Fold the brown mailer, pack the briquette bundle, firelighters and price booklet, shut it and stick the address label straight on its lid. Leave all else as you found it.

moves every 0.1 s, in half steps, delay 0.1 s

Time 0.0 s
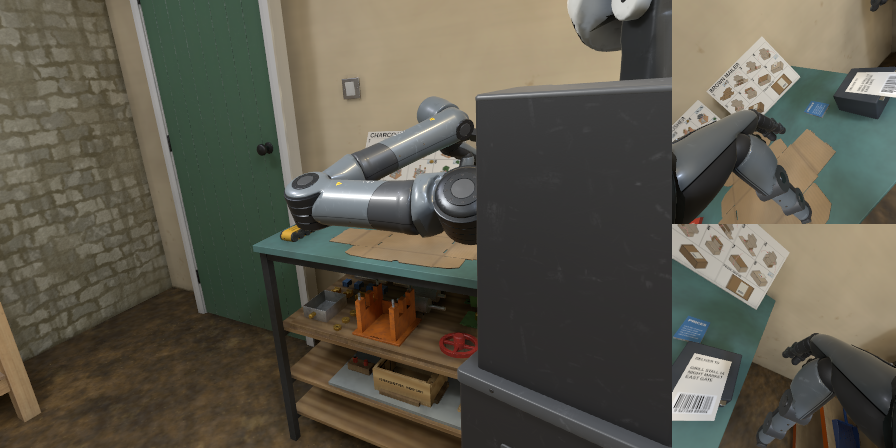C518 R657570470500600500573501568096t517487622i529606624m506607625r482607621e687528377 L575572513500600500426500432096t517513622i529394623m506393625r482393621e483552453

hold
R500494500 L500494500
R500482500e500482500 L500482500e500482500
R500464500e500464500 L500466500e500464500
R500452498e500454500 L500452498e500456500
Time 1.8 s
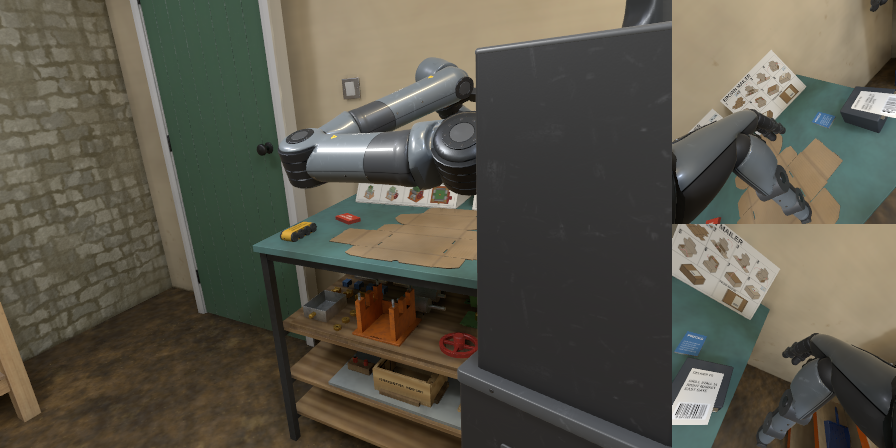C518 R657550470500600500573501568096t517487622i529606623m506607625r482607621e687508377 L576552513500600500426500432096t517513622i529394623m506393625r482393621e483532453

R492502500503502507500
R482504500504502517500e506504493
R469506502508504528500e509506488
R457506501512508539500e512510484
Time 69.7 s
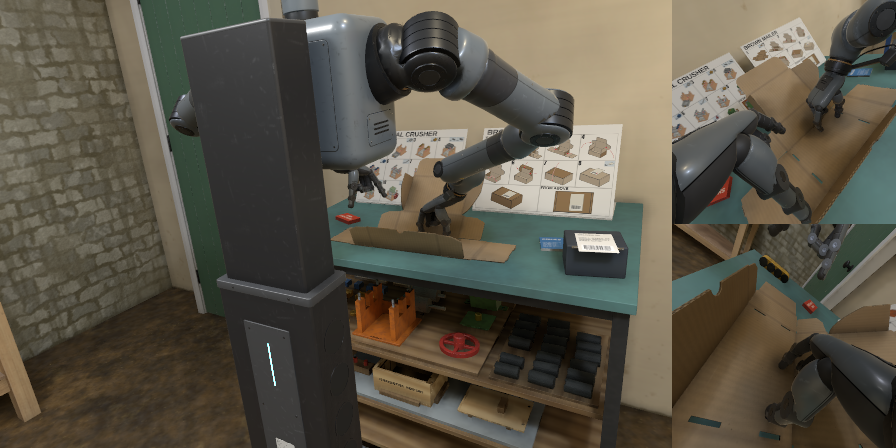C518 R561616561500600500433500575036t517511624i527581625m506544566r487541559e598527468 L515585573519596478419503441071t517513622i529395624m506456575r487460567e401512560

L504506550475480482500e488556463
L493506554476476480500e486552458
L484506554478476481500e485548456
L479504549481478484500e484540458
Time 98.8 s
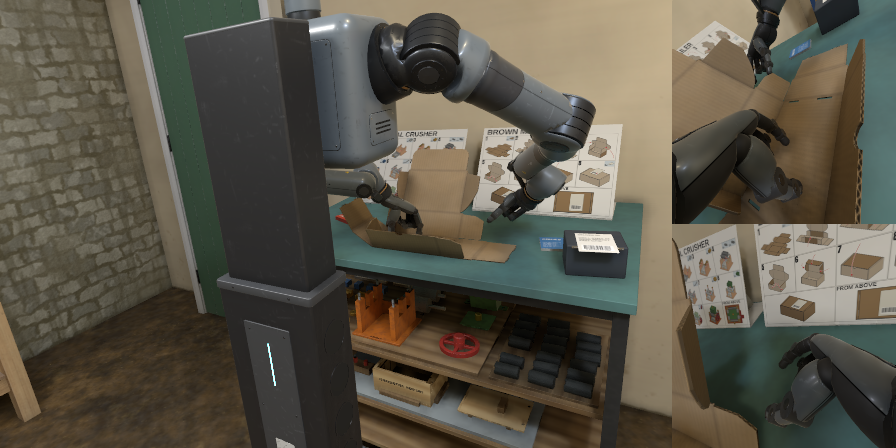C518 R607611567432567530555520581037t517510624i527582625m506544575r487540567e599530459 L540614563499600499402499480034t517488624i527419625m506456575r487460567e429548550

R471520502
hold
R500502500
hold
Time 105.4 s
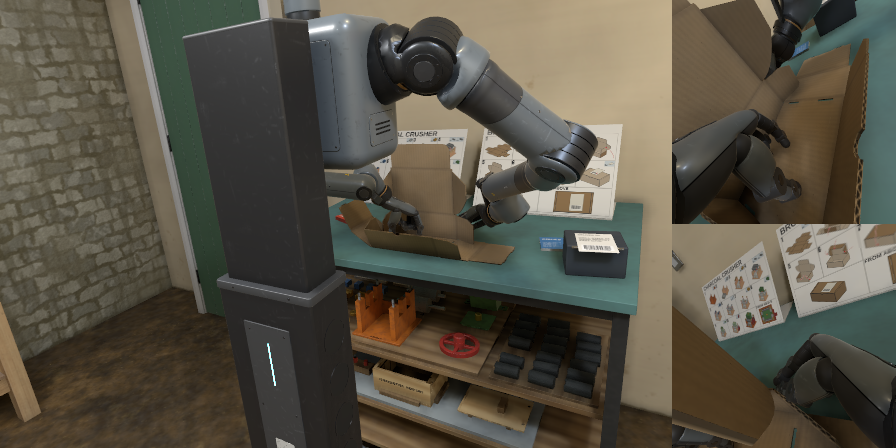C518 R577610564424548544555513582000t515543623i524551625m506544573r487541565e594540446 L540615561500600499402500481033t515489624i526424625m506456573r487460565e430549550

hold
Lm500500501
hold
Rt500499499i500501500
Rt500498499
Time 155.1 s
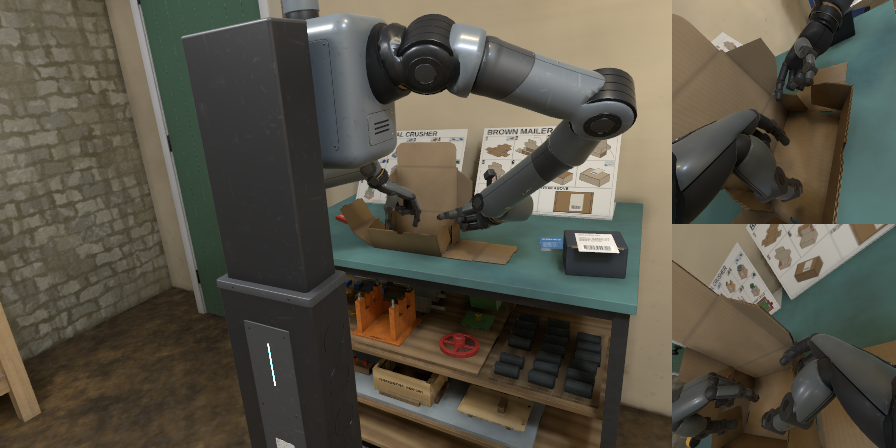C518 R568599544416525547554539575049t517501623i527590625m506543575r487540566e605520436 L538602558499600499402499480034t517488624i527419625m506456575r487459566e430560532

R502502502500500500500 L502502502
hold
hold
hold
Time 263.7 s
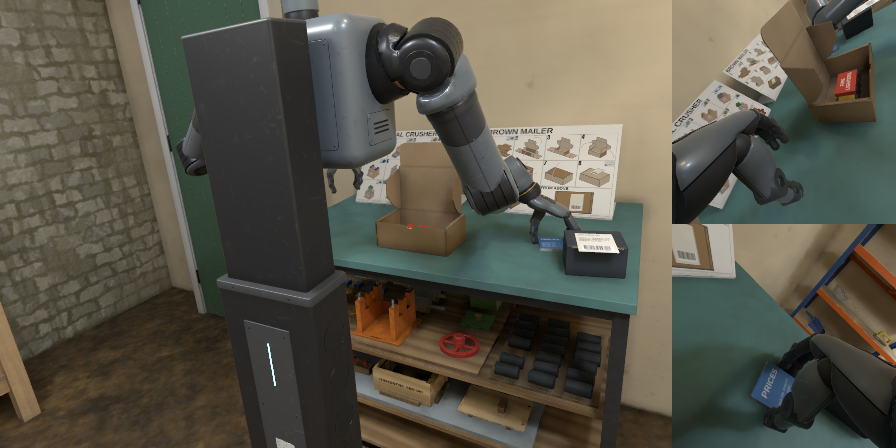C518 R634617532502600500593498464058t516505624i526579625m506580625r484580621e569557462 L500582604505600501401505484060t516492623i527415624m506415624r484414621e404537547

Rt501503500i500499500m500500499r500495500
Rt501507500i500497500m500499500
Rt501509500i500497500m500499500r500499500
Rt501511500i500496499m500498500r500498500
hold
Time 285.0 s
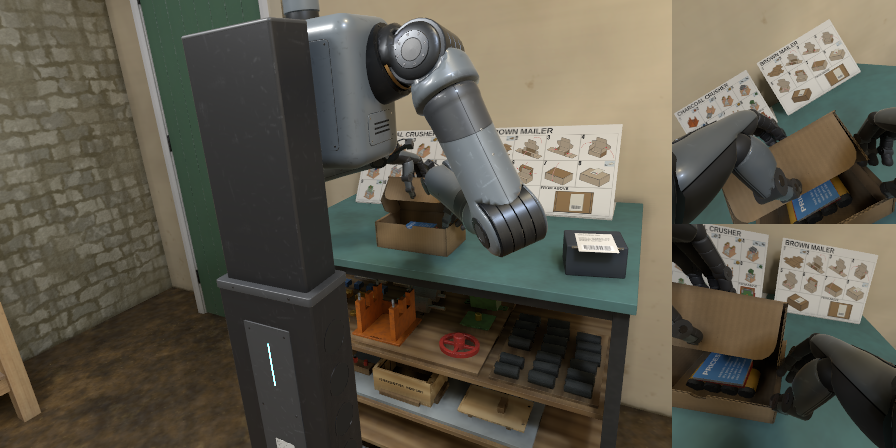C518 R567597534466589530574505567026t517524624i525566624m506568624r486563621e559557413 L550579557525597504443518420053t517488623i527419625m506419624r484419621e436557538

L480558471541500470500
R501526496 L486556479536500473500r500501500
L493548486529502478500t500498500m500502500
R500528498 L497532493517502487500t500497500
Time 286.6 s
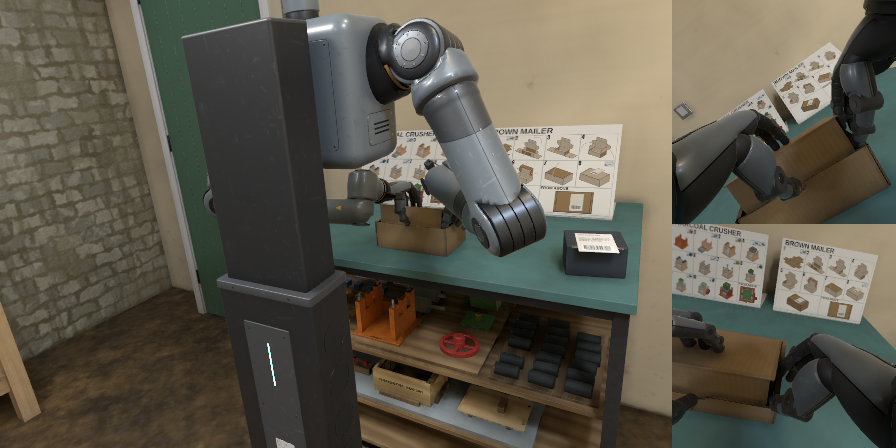C518 R567598534466589530574505567028t517523623i525566623m506570625r485569621e559557413 L542592547532590530447543427055t517488624i527418625m506415625r484417621e425562522

R510492490i501510502 L493530484487498522500
R517472489t499495501i501509502 L497530493491498512500m500503500
R514454491i500503500 L498526498
R510464492500500500500t499500500i500498500 L496518499498500502500m500503499
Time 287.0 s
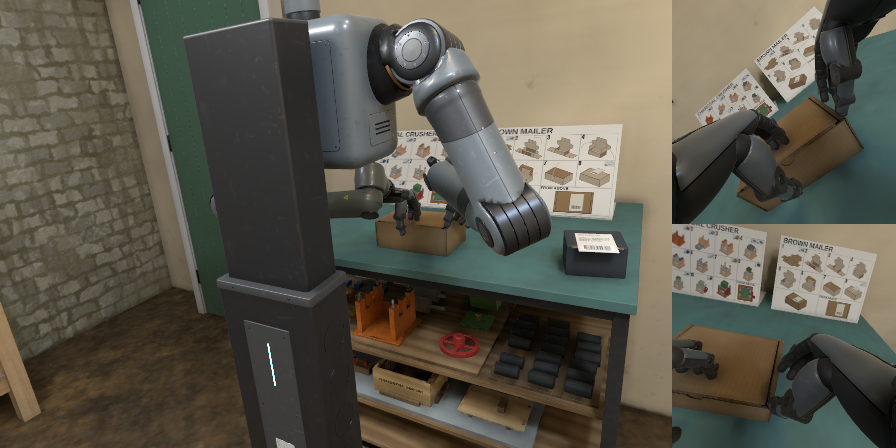C518 R569595532466590528574507566038t517520624i526576625m506573625r485573621e561557412 L540599542515597520443525422056t517489624i527418625m506415625r484417621e429564520

R503484497t500501500 L496512499498500502500
Li500501500m500505500
hold
Li500502500m500506500
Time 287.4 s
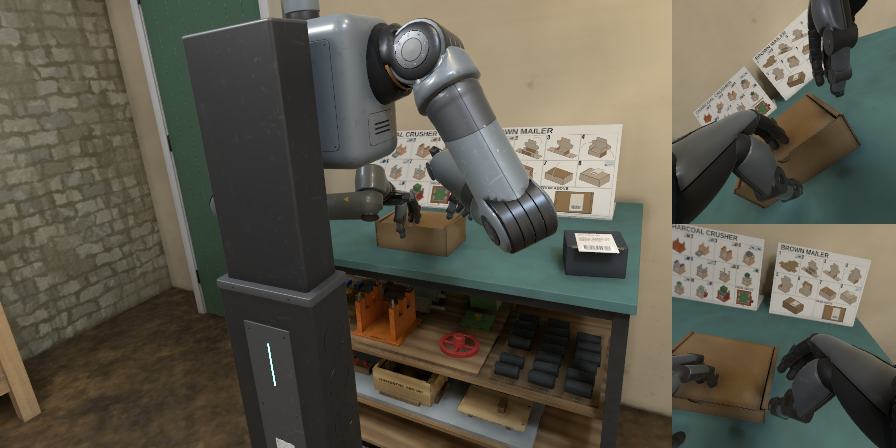C518 R570590531466590528574507566038t516520624i526574625m506573625r485573621e562555411 L539600542515597520443525422057t517489624i527417625m506414624r484417621e429564519

Li500502500
hold
Lm500506500
R500502502
Li500502500m500507500
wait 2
R507478497503488486500 L498482500t500498499i500505500m500506500r500504500
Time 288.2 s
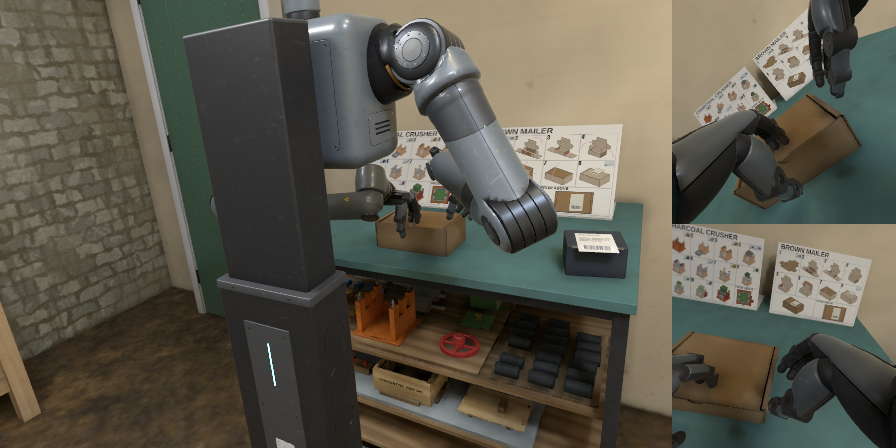C518 R570590531466590528574507566037t516520624i526574625m506573625r485573621e562556411 L540600542515597520443525422056t516489624i527418625m506415624r484417621e429564519

R511456494508474473500 L497458503497504503500t500492499m500510500r500505500
R512448492509470467500 L492452535497522505500t500491500i500505500m500505500r500505500e483482543
R512448490508470465500 L485464570494540509500t500496500i500505500m500505500r500505500e460460583
R512448492508470465500 L481472596492554509500t500497500m500503500r500505500e448436610
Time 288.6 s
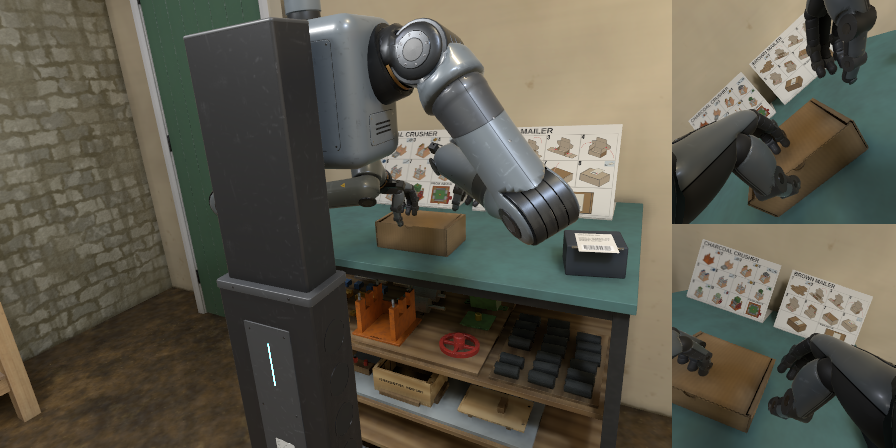C518 R573582530479594528561490578037t516520624i526574625m506573625r485573621e567551408 L538592547514598517434522428042t517482624i526424625m506424624r485422621e427562523

R509452496509470469500 L477476608492562509500i500502500m500501500e447414624
R505472497504482482500 L477480606492564510500t501492499i500504499m500502499e455392625
R502492498501494494500 L477480597494564511500t500501500i500501500m500501500r500501500
L476484585496564509500t500496500i500503500m500502500
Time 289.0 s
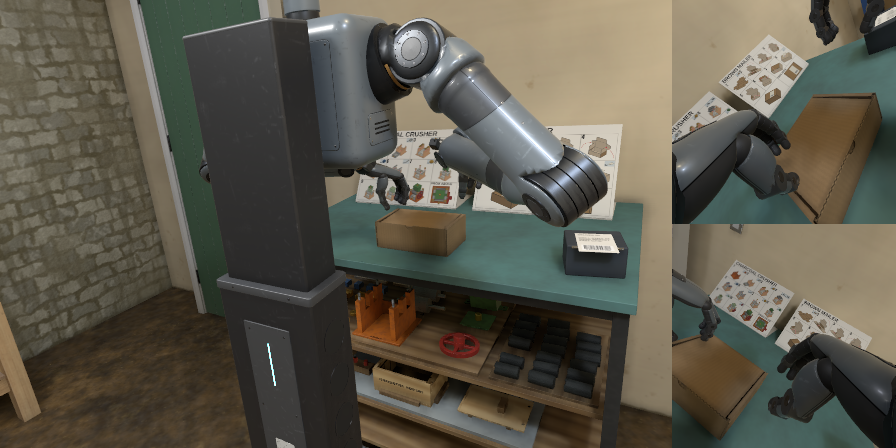C518 R575574529491595530544477587037t516520624i526574625m506573625r485573621e575544404 L533588568511599505408512464034t517478623i526428624m506426624r485426621e417545548

L472494572496562509500t500502501i500498501m500500501
L468498563498562510500t500501500
L467502556500562510500i500498500e527424547
L469504551500562510500e535462530
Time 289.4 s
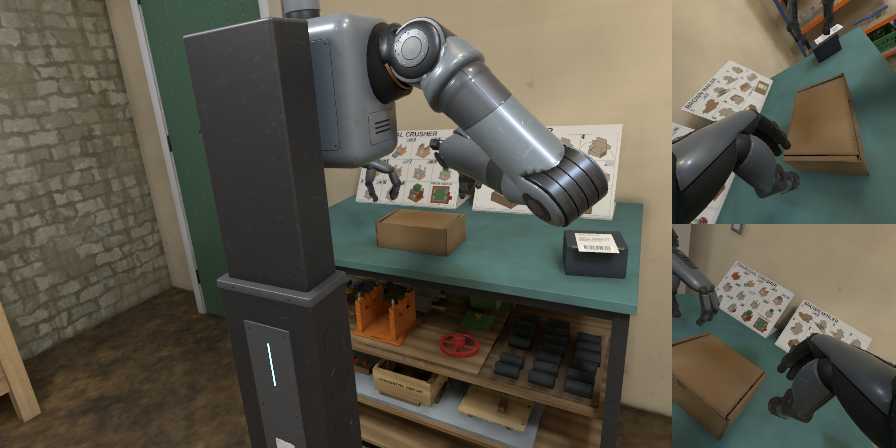C518 R575574529491595530544477587037t516520624i526574625m506573625r485573621e574544404 L527586583505600501401505510036t517479624i526427625m506427625r485426621e416519566

L470502545500562510500
L480500528499542506500
hold
hold
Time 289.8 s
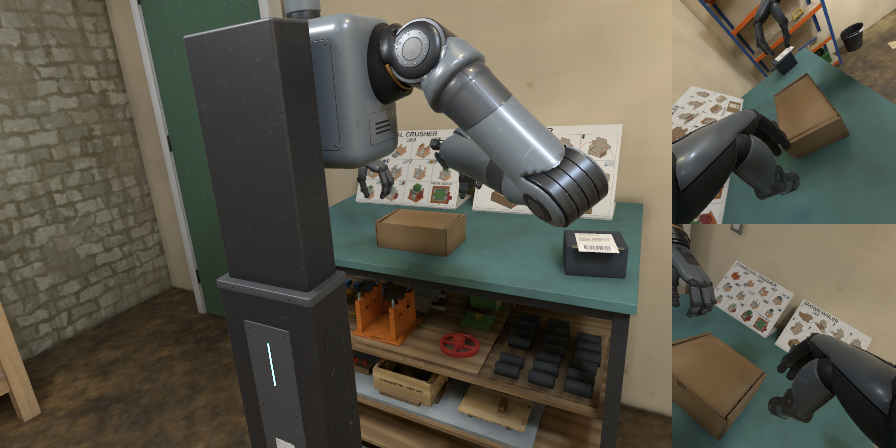C518 R575574529491595530544477587037t516520624i526574625m506573625r485573621e574544404 L522587591501600500410501543037t517480623i526427625m506427625r485426621e423514571

hold
hold
hold
L498500498500502500500
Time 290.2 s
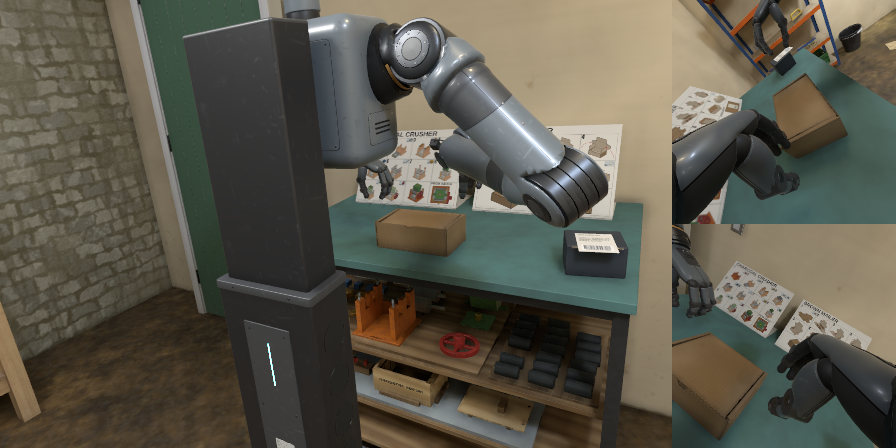C518 R575574529491595530544477587037t516520624i526574625m506573625r485573621e574544404 L522587591500600500410500543037t517480623i526427625m506427625r485426621e423514571

L497498497
L497498497500500500500
hold
L500500500
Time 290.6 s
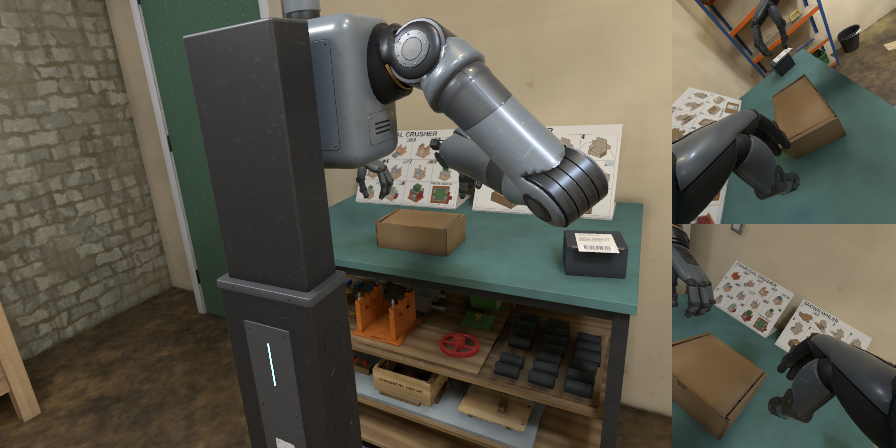C518 R575574529491595530544477587037t516520624i526574625m506573625r485573621e574544404 L521587590500600500410500544037t517480623i526427625m506427625r485426621e423514571

hold
R502500498
R511502496498500500500
R526508491494502499500e502498500
R546518485489502496500e498502502
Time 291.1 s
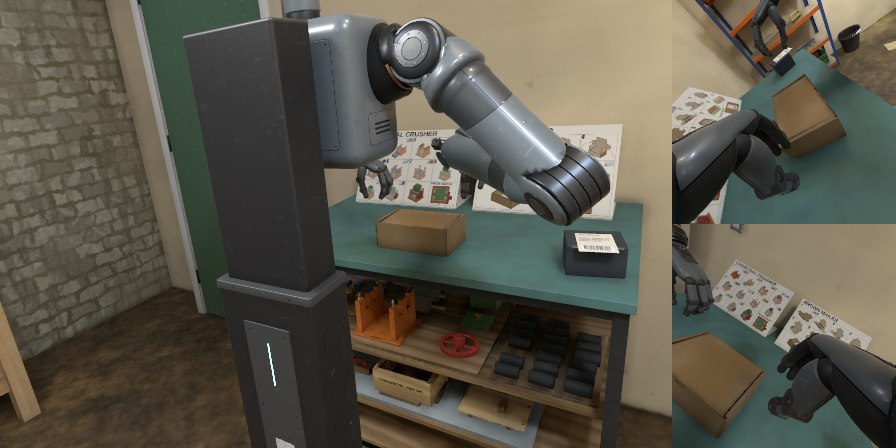C518 R577574528492595529544478587037t516520624i526574625m506573625r485573621e575543404 L521587590500600500410500544037t517480623i526427625m506427625r485426621e423514571

R564524477483502494500e494504501
R578528468480502496500e492504500
R591530456478502499500e490506498
R598530443475500501500e490506498
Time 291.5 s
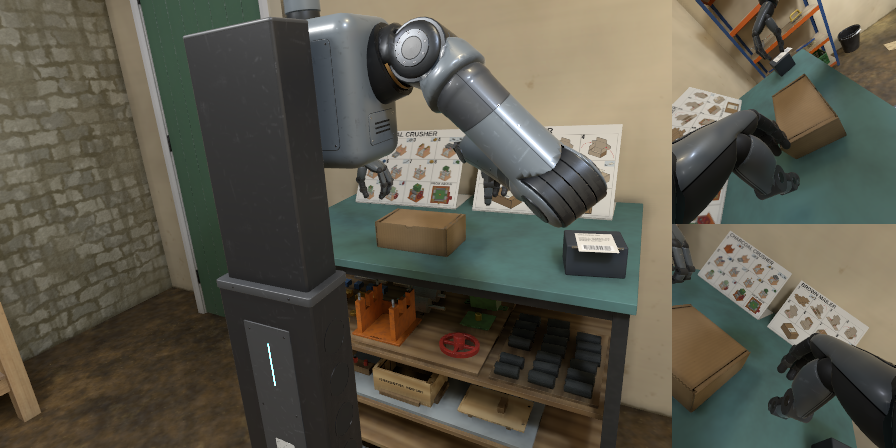C518 R591580522494598517545488588037t516520624i526574625m506573625r485573621e574544403 L521587590500600500410500544037t517480623i526427625m506427625r485426621e423514571

R599526431477498503500e489506496
R595520420480494508500e487506495
R589514411485488513500e485506495
R577504406492484517500e485506493
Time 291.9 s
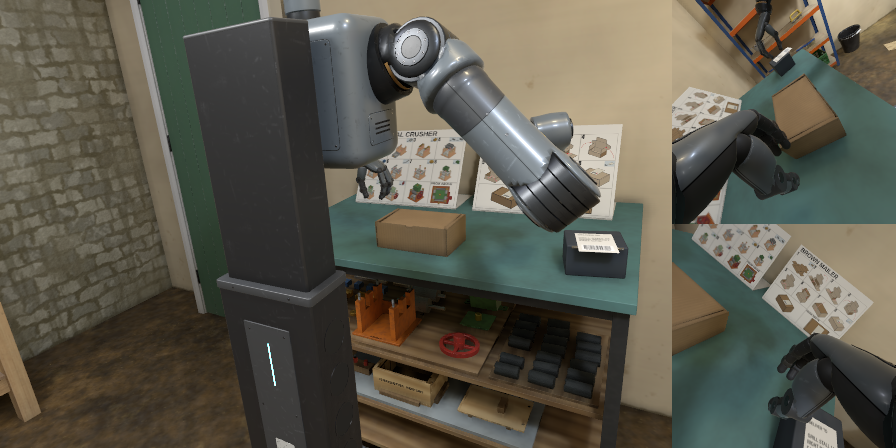C518 R612585506489599501542504591037t516520624i526574625m506573625r485573621e571545403 L521587590500600500410500544037t517480623i526427625m506427625r485426621e423514571

R566494404503480517500e484506490
R553482405513478515500e482504490
R542470407524476513500e480502490
R533458411533474507500e482502490
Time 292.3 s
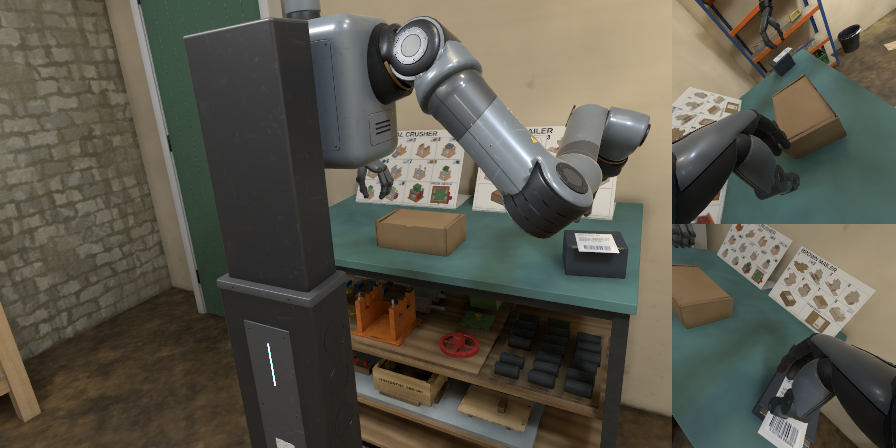C518 R625583485477597503527503596037t516520624i526574625m506573625r485573621e568546401 L521587590500600500410500544037t517480623i526427625m506427625r485426621e423514571

R529450414541474501500e482504490
R523444419546476494500e482502490
R518440424548480486500e482502490
R515438432547484479500e481502492
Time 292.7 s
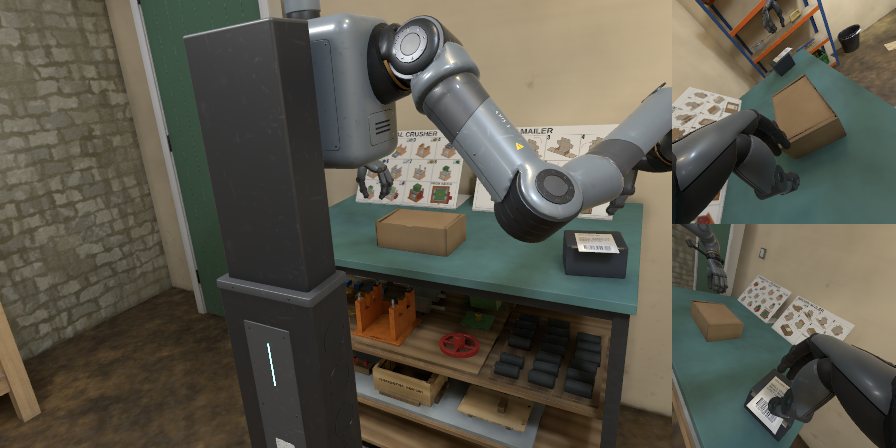C518 R631572468476592530510472595037t516520624i526574625m506573625r485573621e563547398 L521587590500600500410500544037t517480623i526427625m506427625r485426621e423514571

R509440437543488479500e483502492
R506446444540492478500e487500493
R504456454533494480500e489500494
R503468466524496485500e495500497
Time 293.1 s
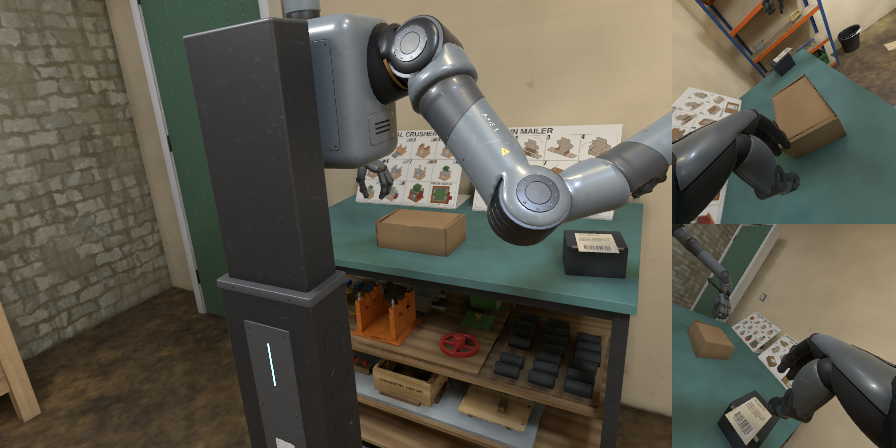C518 R634559455487581557495442582037t516520624i526574625m506573625r485573621e559547397 L521587590500600500410500544037t517480623i526427625m506427625r485426621e423514571

R502480480515498489500e496500499
R502490492
hold
hold
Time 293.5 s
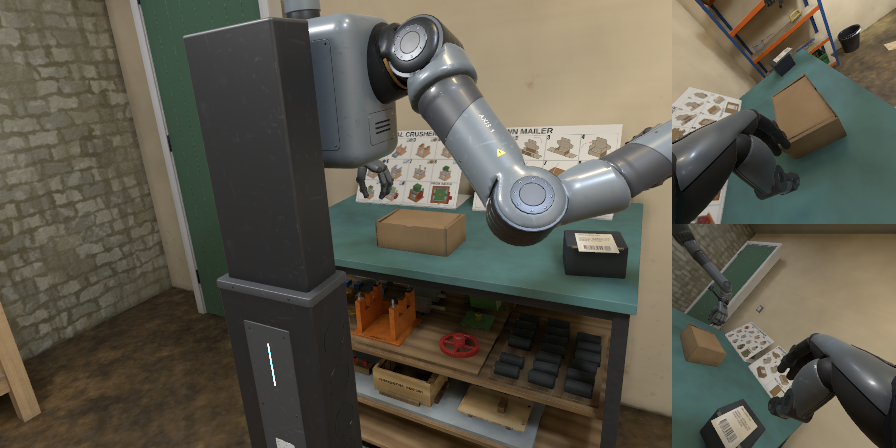C518 R634555452492576564490436576037t516520624i526574625m506573625r485573621e558547396 L521587590500600500410500544037t517480623i526427625m506427625r485426621e423514571

hold
R500544500508500502500
R500590500516500501500
R500610502518500502500
R502606502518500504500
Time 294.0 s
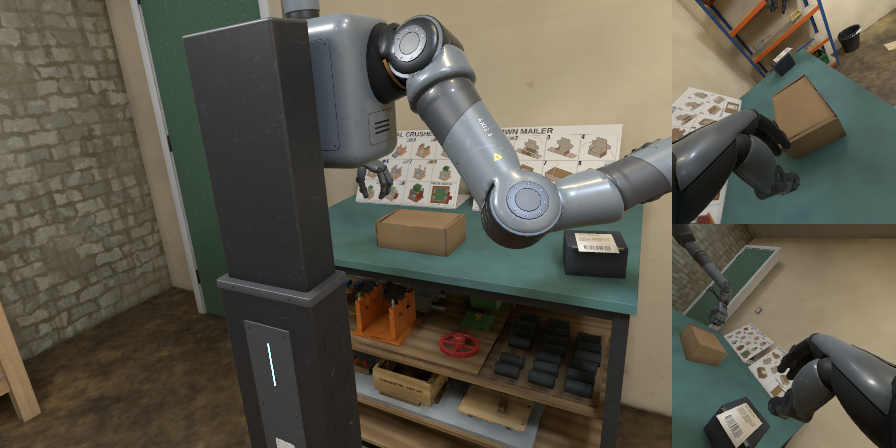C518 R634564452491573568491431572037t516520624i526574625m506573625r485573621e557550399 L521587590500600500410500544037t517480623i526427625m506427625r485426621e423514571

R500606502518500504500
R500598502516500501500
R500562502
R500520500502500500500
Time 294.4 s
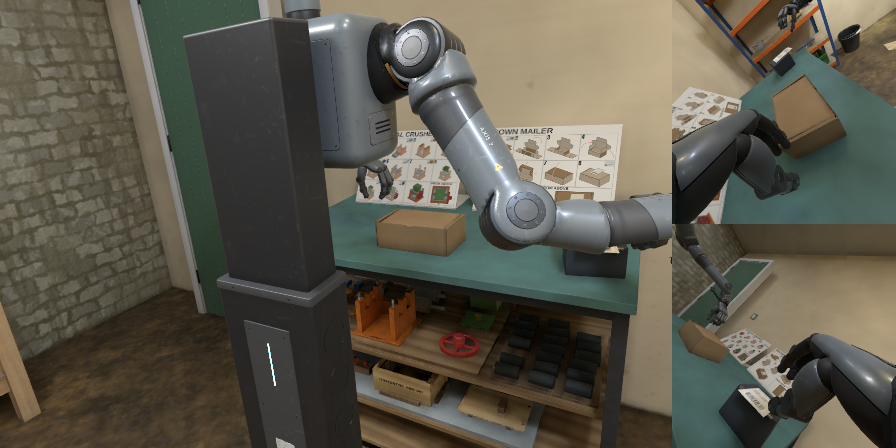C518 R634586453490562578492422562037t516520624i526574625m506573625r485573621e560554408 L521587590500600500410500544037t517480623i526427625m506427625r485426621e423514571

hold
hold
hold
hold
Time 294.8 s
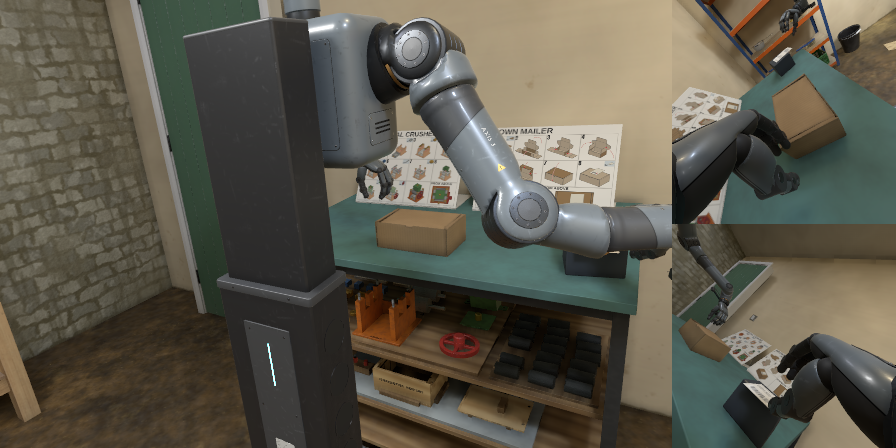C518 R634589453490561578492421561037t516520624i526574625m506573625r485573621e561554409 L521587590500600500410500544037t517480623i526427625m506427625r485426621e423514571

hold
hold
hold
R494530519512500501500
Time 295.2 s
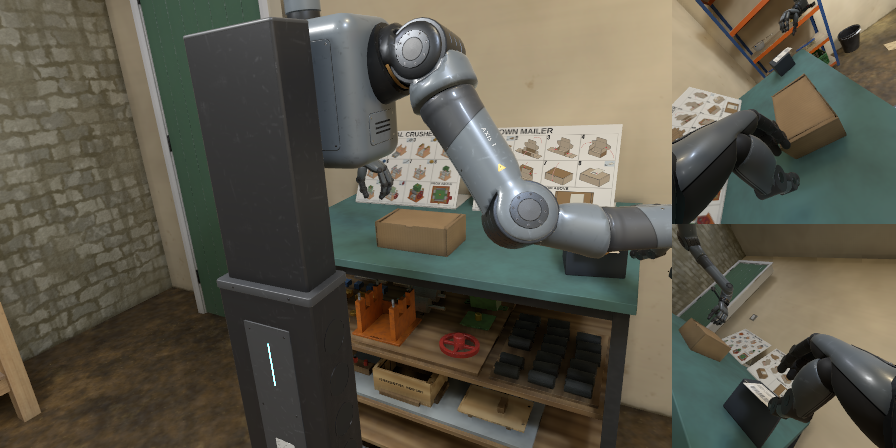C518 R634589453490562578492421561037t516520624i526574625m506573625r485573621e561554409 L521587590500600500410500544037t517480623i526427625m506427625r485426621e423514571

R490560539522500503500
R489566553524500503500
R490552555518500502500
R488532555510498502500
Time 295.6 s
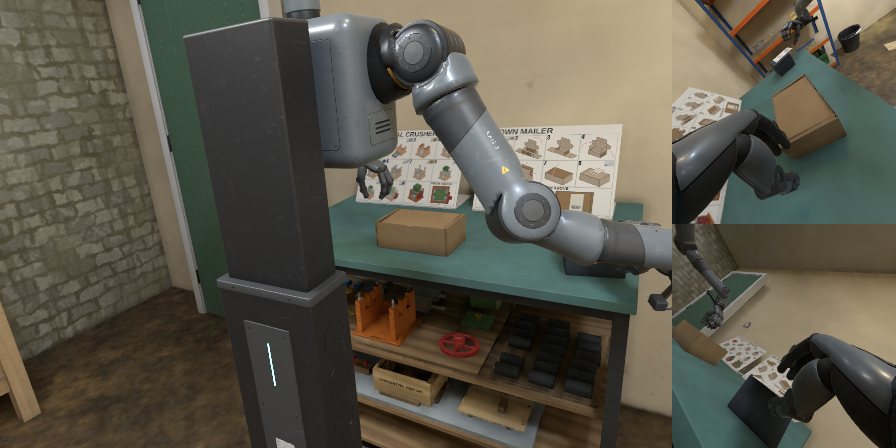C518 R632599462489549586494413549037t516520624i526574625m506573625r485573621e565556416 L521587590500600500410500544037t517480623i526427625m506427625r485426621e423514571

R491512553
R492502545
R494500536
R498500520
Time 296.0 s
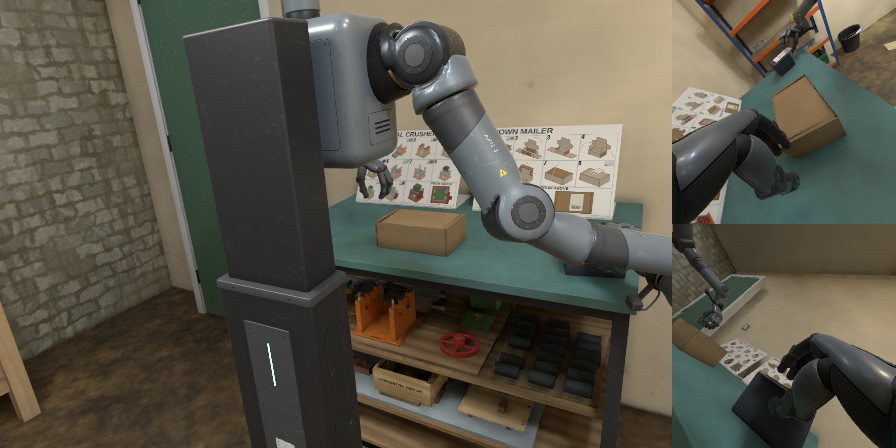C518 R630602472488547587494412547037t516520624i526574625m506573625r485573621e566558422 L521587590500600500410500544037t517480623i526427625m506427625r485426621e423514571

hold
hold
hold
Rt500504500i500495500m500497500r500497500
Rt500506500i499493500m500494500r500494500
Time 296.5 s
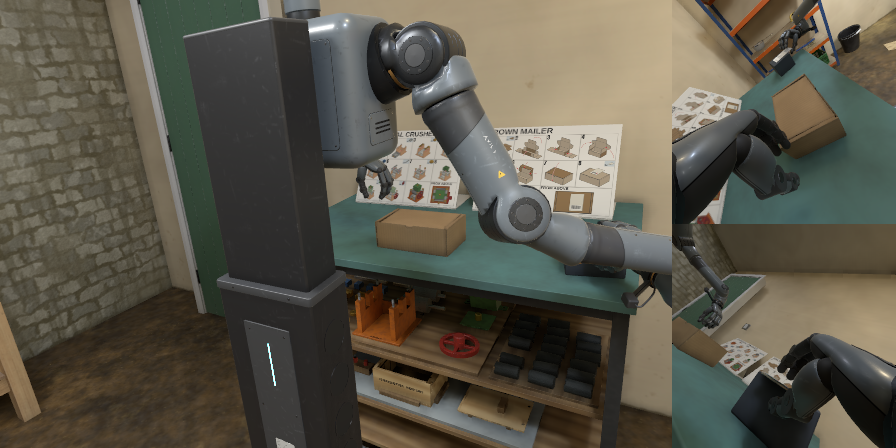C518 R629602474488547587494412547037t516520624i526574625m506573625r485573621e565559423 L521587590500600500410500544037t517480623i526427625m506427625r485426621e423514571

Ri499493500
Rt500505500i499493500m500494500r501494500
Rt500505500i499493500m500494500r501494500
Rt500505500i499493500m500494500r501494500
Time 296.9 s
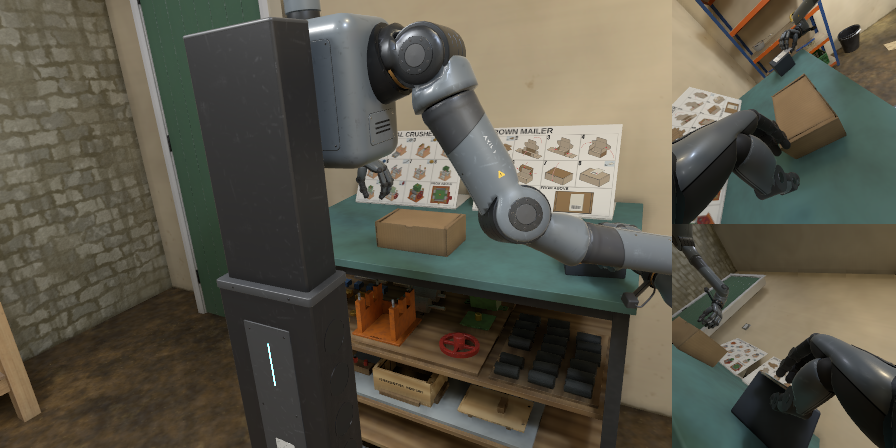C518 R629602474488547587494412547023t517526624i525565625m506566625r486566621e565559423 L521587590500600500410500544037t517480623i526427625m506427625r485426621e423514571

Rt500505500i499492500m500494500r501494500
Rt500505500i499492500m500494500r501494500
Rt500505500i499492499m500494500r501494500
Rt500506500i500498499m500494500r501494500
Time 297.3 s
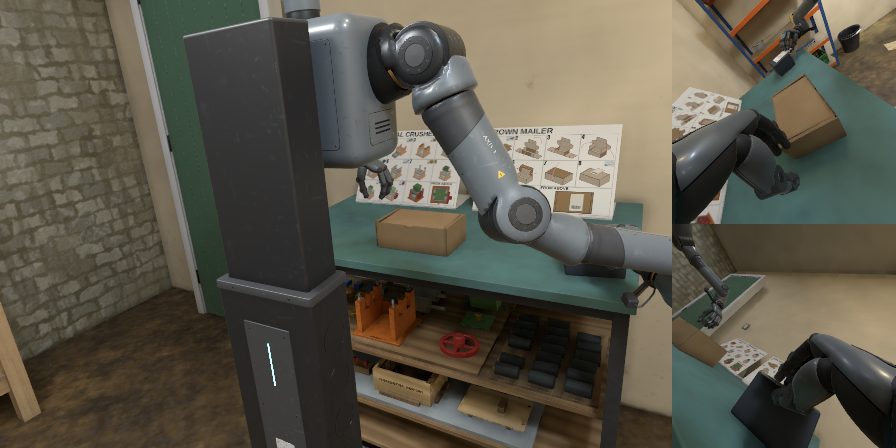C518 R629602474488547587494412547009t517532624i524557626m506559625r486559621e565559423 L521587590500600500410500544037t517480623i526427625m506427625r485426621e423514571

Rt500506500m500494500r501494500
Rt500506500m500499499
Ri500497499m500497498r500498499
Rt501505498i500495499m500496498r500497499
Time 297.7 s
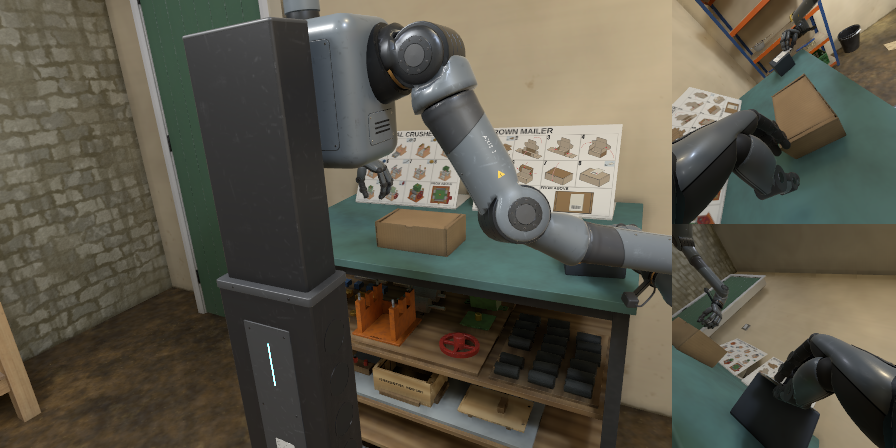C518 R629602474488547587494412546003t517538624i524557625m506556626r487554622e565559423 L521587590500600500410500544037t517480623i526427625m506427625r485426621e423514571

Rt501508497i499492498m500494498r500496498
Rr500497499
Rr500497499
hold
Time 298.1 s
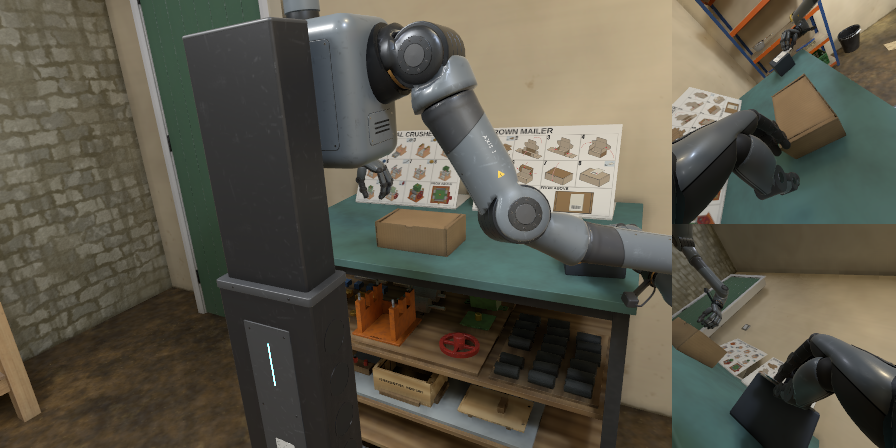C518 R629601474488547588494412546000t517539624i524555625m506555625r487553621e565559423 L521587590500600500410500544037t517480623i526427625m506427625r485426621e423514571

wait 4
R501494496
R499482494
R500466490
R501450484m500499500e475502474
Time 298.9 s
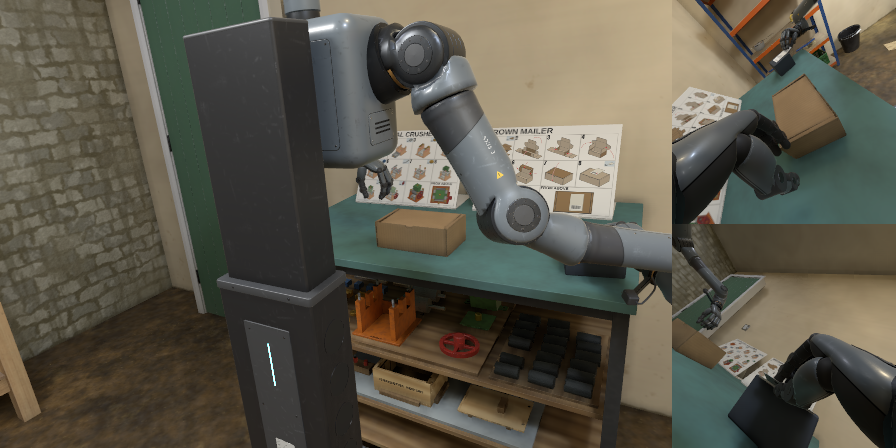C518 R629600474488547587494412547000t517539623i524555625m506553625r487551621e564559423 L521587590500600500410500544037t517480623i526427625m506427625r485426621e423514571

R500428480e472500467
R498412479
R493406486502502500500
R480412500
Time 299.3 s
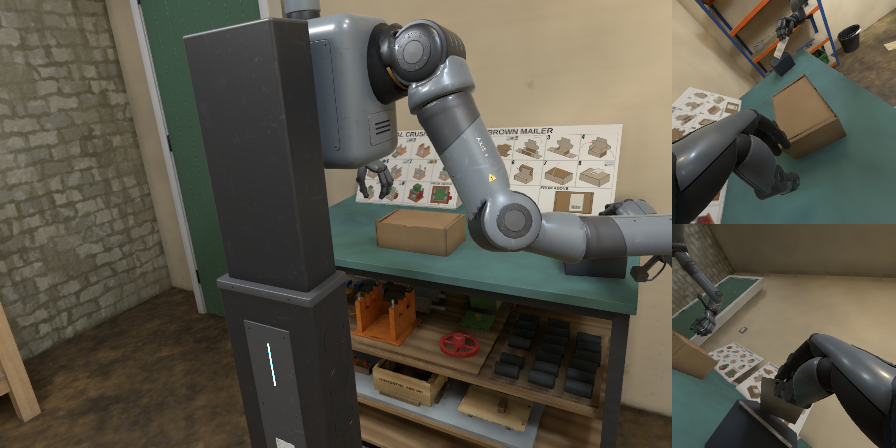C518 R630585470488548587494412547000t517540623i524553625m506554625r487551621e558559416 L521586590500600500410500544037t517480623i526427625m506427625r485426621e423514571

R454444533503504503500
R432480567503508505500e421512497
R423498584503508505500e421500479
R420500585503508505500e433488461
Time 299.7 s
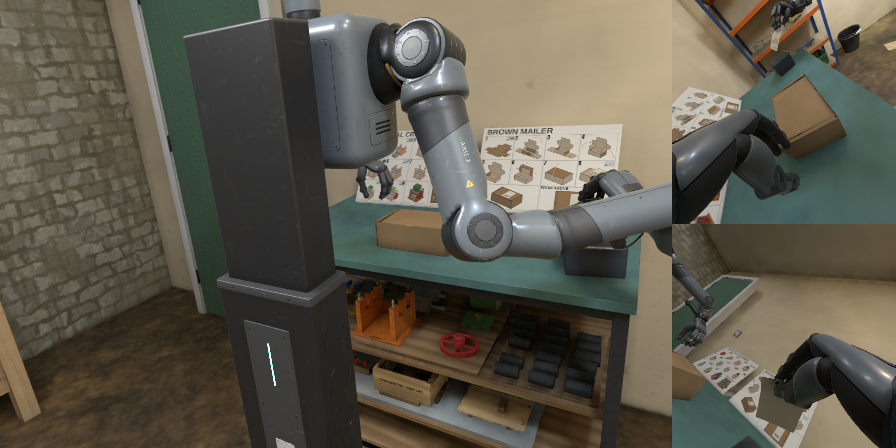C518 R621573476490546588497411546000t517540623i524553625m506554625r487551621e544561414 L521587590500600500410500544037t517480623i526427625m506427625r485426621e423514571

R418500585505508507500e444480455
R421502583505508507500e456476456
R421502583503508505500e470474457
R419502583503508505500e473480472
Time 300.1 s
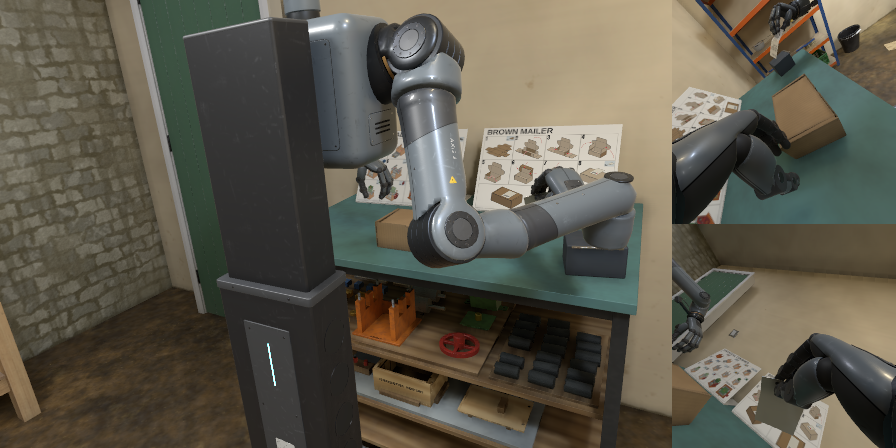C518 R604572495494544590504410544000t517540623i524553625m506554625r487551621e532557405 L521587590500600500410500544037t517480623i526427625m506427625r485426621e423514571

R419502583503508505500e475488484
R419502583503508505500e479494493
R421500583501508504500e486496497
R421500583501510504500e491500502
